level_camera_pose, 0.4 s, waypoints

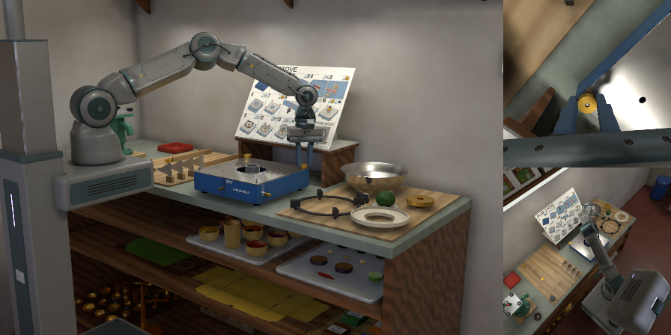R 171 414 1799, -1 100 0, -98 -1 -18, 25. Base. Camera 508, 0 23 97, 100 0 0
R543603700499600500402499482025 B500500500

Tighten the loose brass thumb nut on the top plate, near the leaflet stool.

R543604700499600500402499482036
